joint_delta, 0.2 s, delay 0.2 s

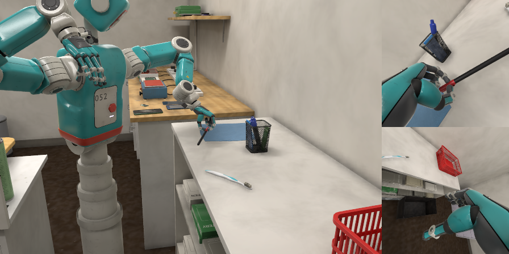R joints 130 76 -77 125 -85 98 -130, 289 -211 289, 0 0 -100, 100 0 0, 63, tips 10 -8 81, 14 69 82, 3 70 83, -8 70 80, -19 69 68. L joints -35 107 5 135 13 -50 127, 318 231 51, 20 -22 -95, -89 -45 -9, 1, tips 11 -21 72, 13 -34 73, 4 -29 43, -6 -28 39, -14 -27 35. Torso joints 297. Camera 847 -656 409, -53 79 -32, 83 56 0

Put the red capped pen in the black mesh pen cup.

R497502498504498496501500 L671545380539458505408499t501496499i500504497m500500500r500500500l500500500 T502
